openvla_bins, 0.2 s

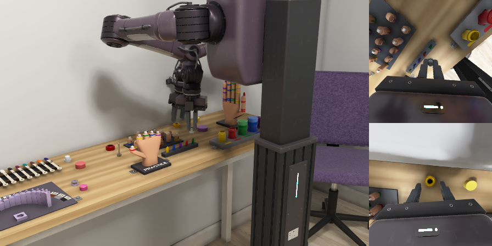R -30 -25 1856, -13 90 42, 63 -25 73, 49. L 28 15 1576, 1 95 31, 97 7 -23, 13. Base. Camera 1364, -1 -95 -31

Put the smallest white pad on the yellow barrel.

128 128 128 128 128 128 114 168 123 142 128 128 128 24 128 128 128
